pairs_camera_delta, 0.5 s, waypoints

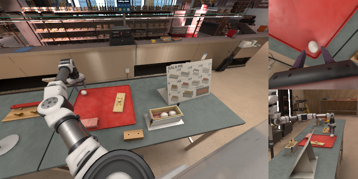R -438 -6 745, 1 72 69, -59 56 -58, 52. Base. Camera 1440, 0 -73 -69

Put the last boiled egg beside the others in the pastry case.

position x=-1 y=-2 z=+1 rotation rx=+0.2 ry=-0.3 rz=+0.3 | base forward=+0 left=+0 turn_left=+0.0
